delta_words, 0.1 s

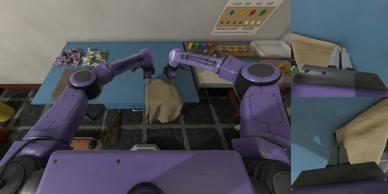R 151 591 477, -9 100 0, 0 0 -100, 6. L 15 594 477, 4 100 0, 0 0 100, 9. Base. Head 0 60. Camera 1435, 0 87 50, 100 0 0

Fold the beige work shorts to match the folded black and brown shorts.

R away 1 tipaway 0 close 2 L right 0 close 3 B500500500
